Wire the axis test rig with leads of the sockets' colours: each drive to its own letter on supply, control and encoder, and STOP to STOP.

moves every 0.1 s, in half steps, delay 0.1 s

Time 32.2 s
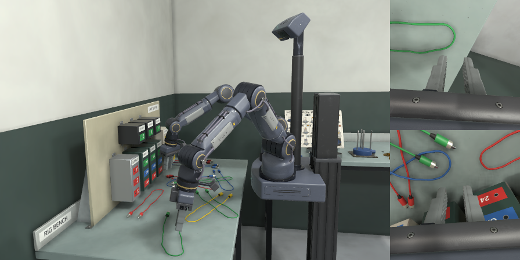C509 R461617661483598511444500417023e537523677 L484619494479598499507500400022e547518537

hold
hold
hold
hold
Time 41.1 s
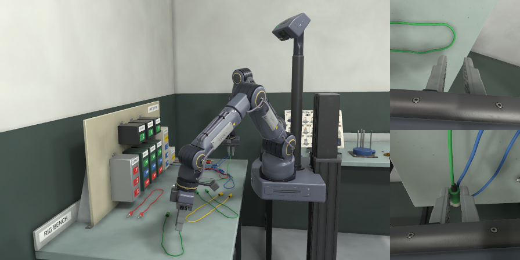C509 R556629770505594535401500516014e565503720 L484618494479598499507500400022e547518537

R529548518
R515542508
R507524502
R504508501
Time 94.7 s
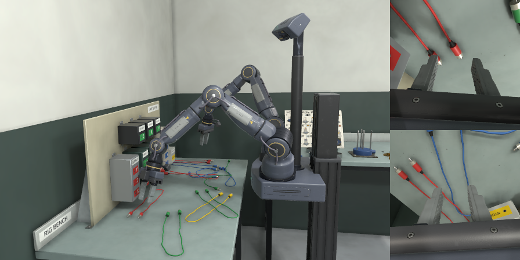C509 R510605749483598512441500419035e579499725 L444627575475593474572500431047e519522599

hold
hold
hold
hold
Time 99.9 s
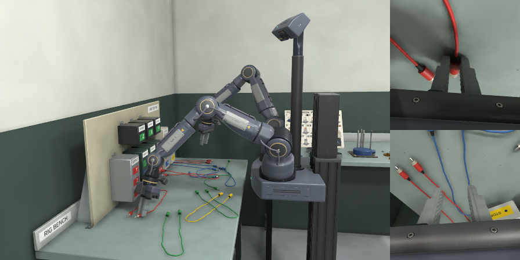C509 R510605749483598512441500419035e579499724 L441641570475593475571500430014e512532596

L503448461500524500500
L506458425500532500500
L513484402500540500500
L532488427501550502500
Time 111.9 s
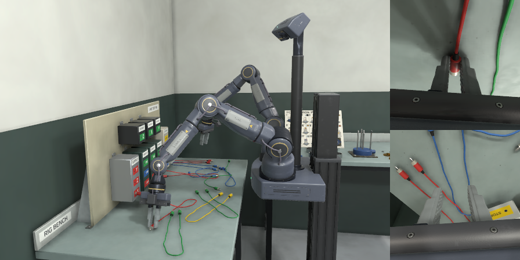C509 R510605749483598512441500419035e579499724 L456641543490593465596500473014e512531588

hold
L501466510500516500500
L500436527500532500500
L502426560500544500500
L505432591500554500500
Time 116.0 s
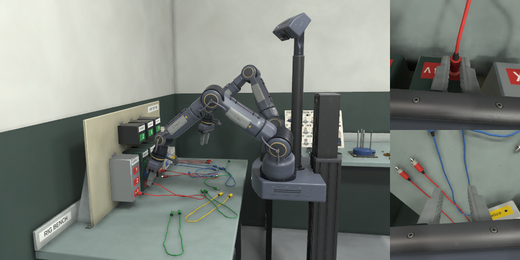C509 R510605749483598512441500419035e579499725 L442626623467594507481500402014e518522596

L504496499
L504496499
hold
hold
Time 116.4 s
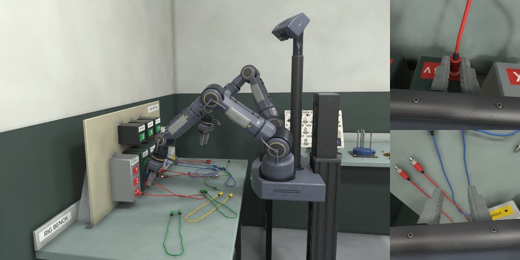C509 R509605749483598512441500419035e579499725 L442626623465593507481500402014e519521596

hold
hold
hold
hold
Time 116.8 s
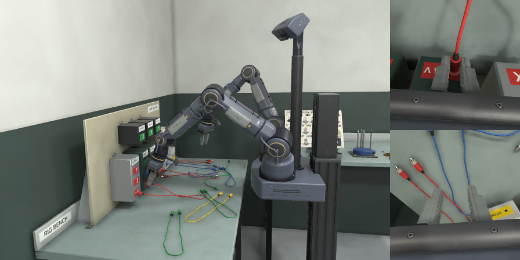C509 R510605749483598512441500419035e579499724 L442626623465593507481500402014e519521596

hold
hold
hold
hold
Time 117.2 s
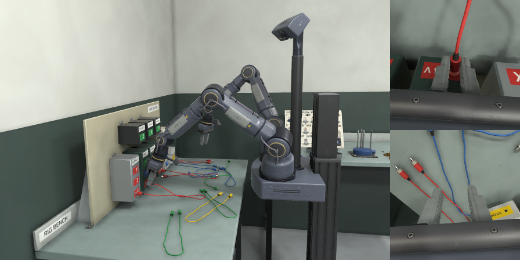C509 R510605749483598512441500419035e579499724 L442626623465593507481500402014e519521596

hold
hold
hold
hold
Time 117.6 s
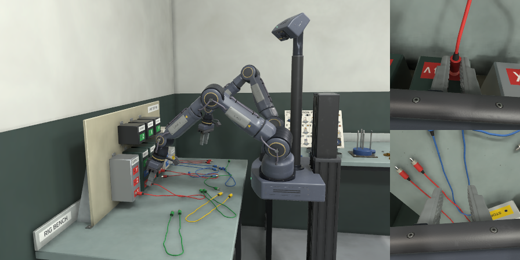C509 R510605749483598512441500419035e579499724 L442626623465593507481500402014e519521596

hold
hold
hold
hold
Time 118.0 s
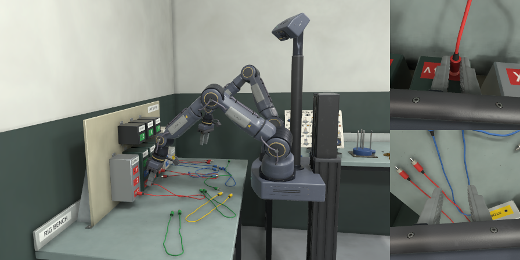C509 R510605749483598512441500419035e579499724 L442626623465593507481500402014e519521596

hold
hold
hold
hold
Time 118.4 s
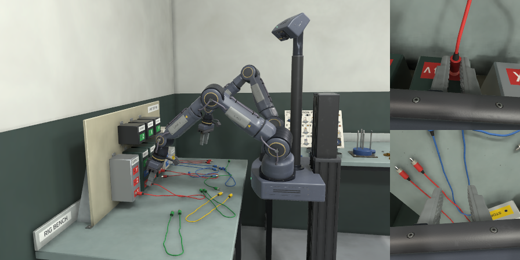C509 R510605749483598512441500419035e579499724 L442626623465593507481500402014e519521596

hold
hold
hold
hold
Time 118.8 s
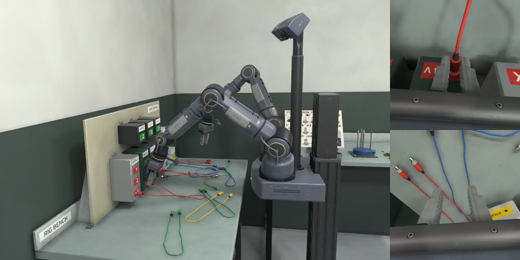C509 R510605749483598512441500419035e579499724 L442626623465593507481500402014e519521596

hold
hold
hold
hold
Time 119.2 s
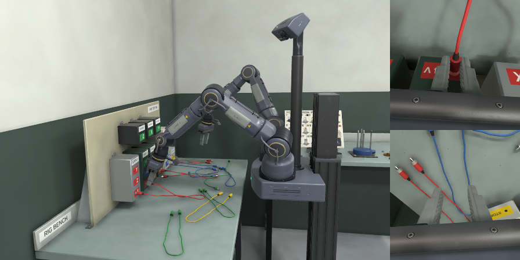C509 R510605749483598512441500419035e579499724 L442626623465593507481500402014e519521596

hold
hold
hold
hold
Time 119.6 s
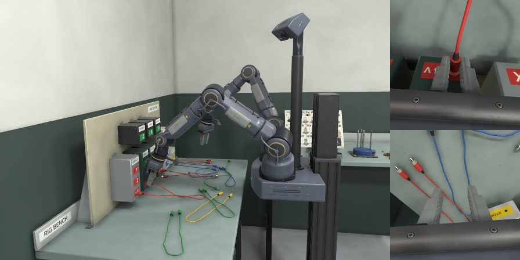C509 R510605749483598512441500419035e579499724 L442626623465593507481500402014e519521596

hold
hold
hold
hold
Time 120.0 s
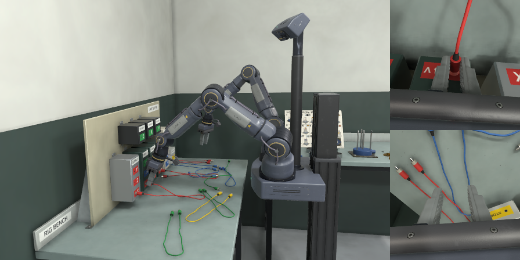C509 R510605749483598512441500419035e579499724 L442626623465593507481500402014e519521596

hold
hold
hold
hold
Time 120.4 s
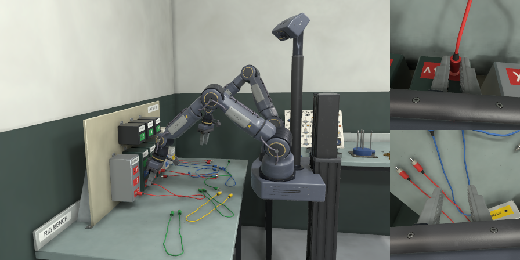C509 R510605749483598512441500419035e579499724 L442626623465593507481500402014e519521596

hold
hold
hold
hold
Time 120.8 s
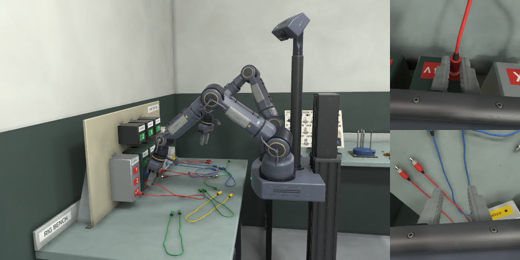C509 R510605749483598512441500419035e579499724 L442626623465593507481500402014e519521596

hold
hold
hold
hold
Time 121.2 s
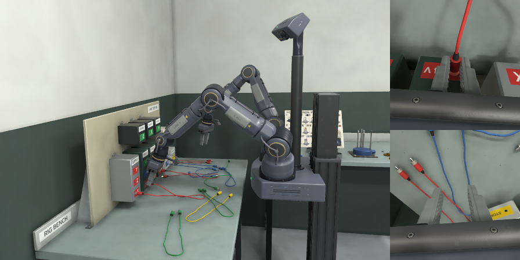C509 R510605749483598512441500419035e579499724 L442626623465593507481500402014e519521596

hold
hold
hold
hold
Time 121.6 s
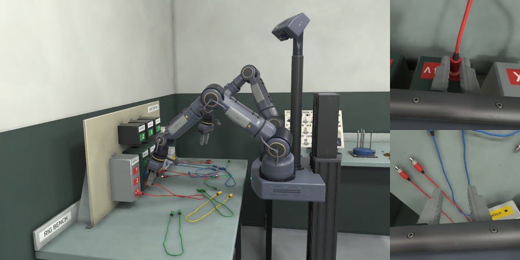C509 R510605749483598512441500419035e579499724 L442626623465593507481500402014e519521596

hold
hold
hold
hold
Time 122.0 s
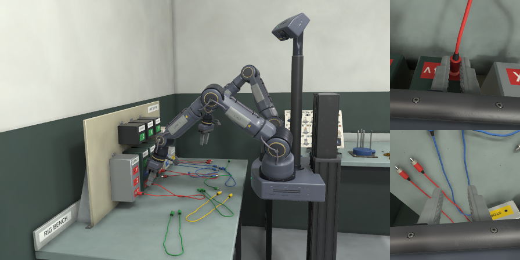C509 R510605749483598512441500419035e579499724 L442626623465593507481500402014e519521596

hold
hold
hold
hold
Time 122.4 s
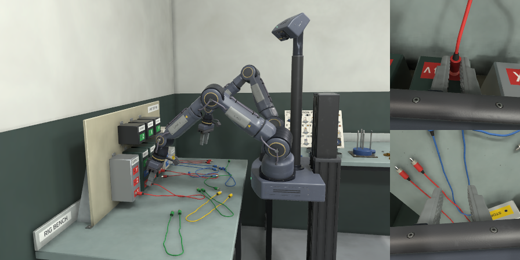C509 R510605749483598512441500419035e579499724 L442626623465593507481500402014e519521596

hold
hold
hold
hold
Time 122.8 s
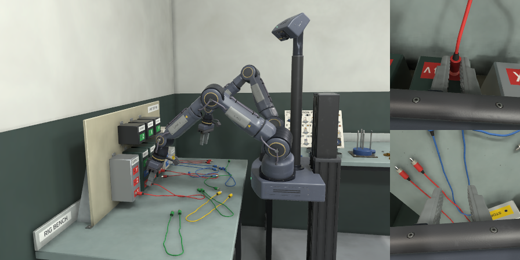C509 R510605749483598512441500419035e579499724 L442626623465593507481500402014e519521596

hold
hold
hold
hold
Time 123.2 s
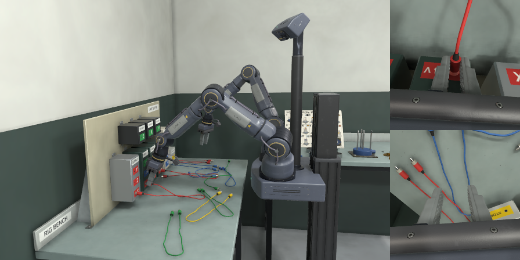C509 R510605749483598512441500419035e579499724 L442626623465593507481500402014e519521596

hold
L504496499500500500520
hold
hold
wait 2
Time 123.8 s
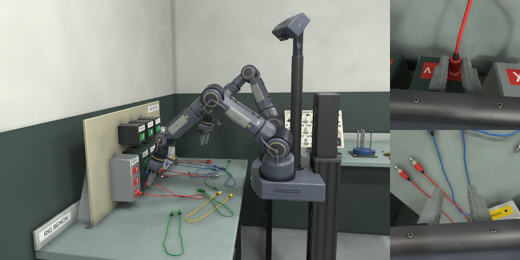C509 R510605749483598512441500419035e579499724 L442626623465593507481500402025e519521596

hold
L504496499
L522476495
L542452495501500502507
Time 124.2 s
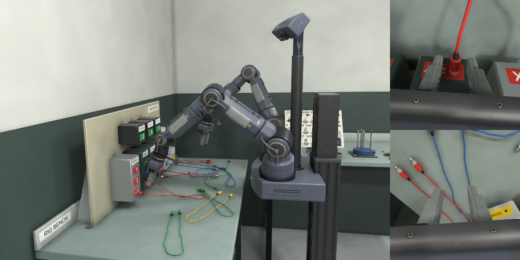C509 R509605749483598512441500419035e579499724 L444624623465593507481500402034e520519595

L560432511
L567430534501498502500
L558452572499498504500
L540484603500496506500
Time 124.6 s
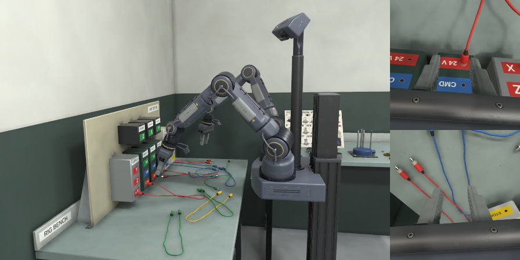C509 R510605749483598512441500419035e579499724 L455612628463593507482500402041e530508596

L527502621502496506500e514508584
L522506623502498506500
L524506623502498506500
L523506621502498506500
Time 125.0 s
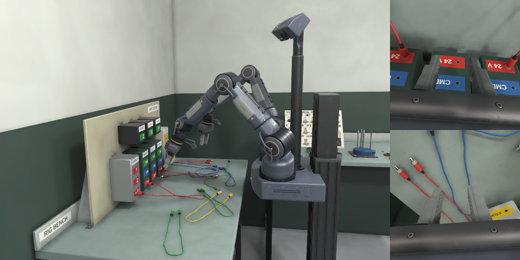C509 R510605749483598512441500419035e579499724 L462612657458590507484500401041e536509618

L523506621502498506500
L521508621502498506500
L520510619500498506500
L517514616500498506500
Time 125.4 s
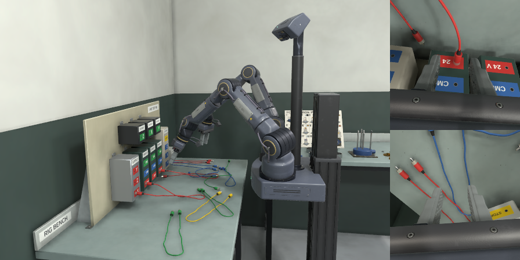C509 R510605749483598512441500419035e579499724 L465614681455589507485500401041e540515632

L503532596502498506500
L486550569504498505500
L475558539
L472552517501500504500
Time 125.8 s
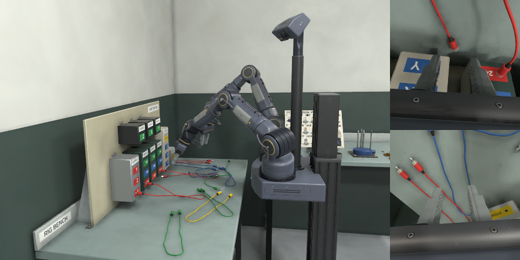C509 R510605750483598512441500419035e579499724 L464624700451587506487500401041e540532648

L480532504
L493510498
hold
hold
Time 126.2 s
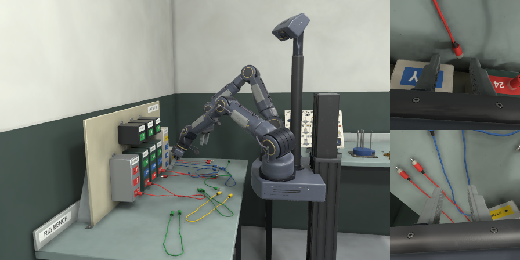C509 R510605749483598512441500419035e579499724 L461628701450586506487500401041e538536650

hold
hold
hold
L501496496
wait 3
L489520497502500512494
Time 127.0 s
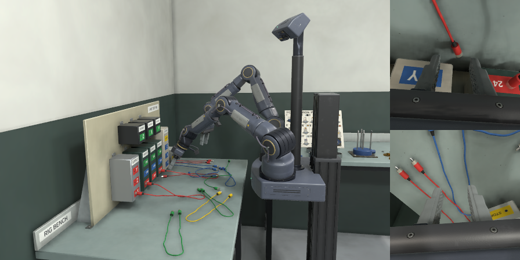C509 R510605749483598512441500419035e579499724 L461628701450586506487500401041e538536650

L474540498503500522500
L470546499503500522500
L472538498503500516500
L474534498
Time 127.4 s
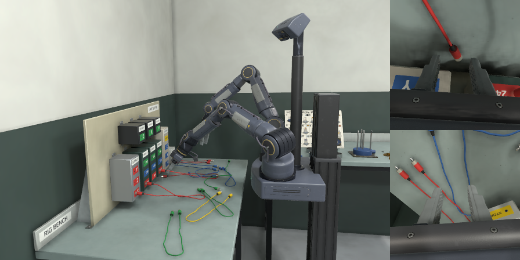C509 R510605750483598512441500419035e579499724 L456636701439579508487500401035e541545656

L477528499
L487516500
hold
hold
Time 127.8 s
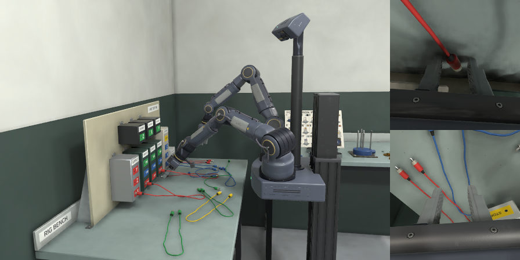C509 R510605749483598512441500419035e579499724 L452641701438578508487500401035e538550656

L501498497501500502465
hold
hold
hold
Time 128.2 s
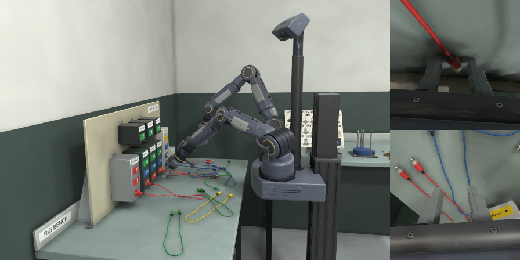C509 R510605749483598512441500419035e579499724 L452641701437578508487500401035e539550656

hold
hold
hold
hold
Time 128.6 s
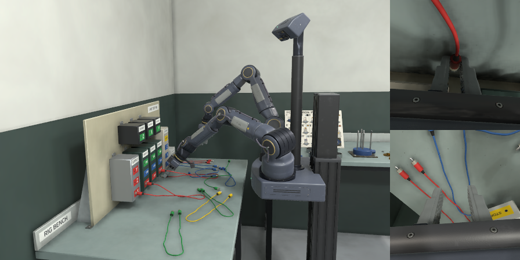C509 R510605749483598512441500419035e579499724 L452641701437577508487500401014e539550656

hold
hold
hold
hold
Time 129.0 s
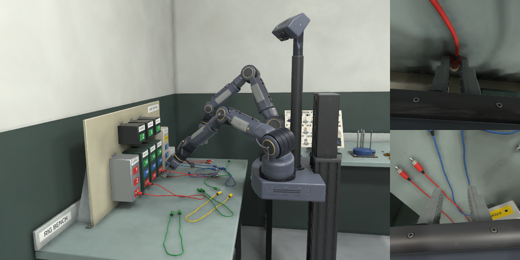C509 R510605749483598512441500419035e579499724 L452641701437577508487500401014e539550656

hold
hold
hold
hold
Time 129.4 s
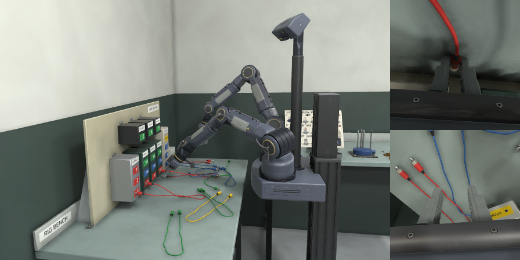C509 R510605749483598512441500419035e579499724 L452641701437577508487500401014e539550656

hold
hold
hold
hold
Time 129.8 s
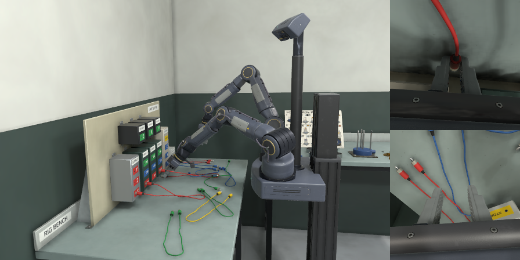C509 R510605749483598512441500419035e579499724 L452641701437577508487500401014e539550656

hold
hold
hold
hold
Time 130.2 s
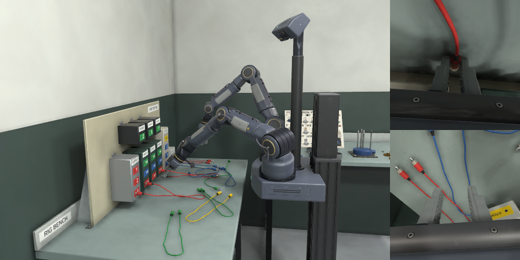C509 R510605749483598512441500419035e579499724 L452641701437577508487500401014e539550656

hold
hold
hold
hold
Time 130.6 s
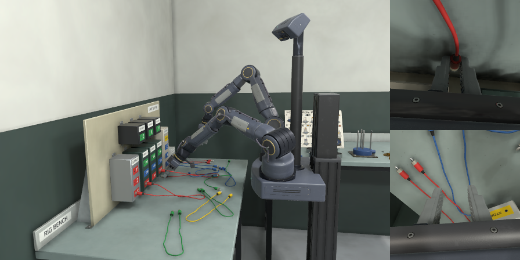C509 R510605749483598512441500419035e579499724 L452641701437577508487500401014e539550656

hold
hold
hold
hold
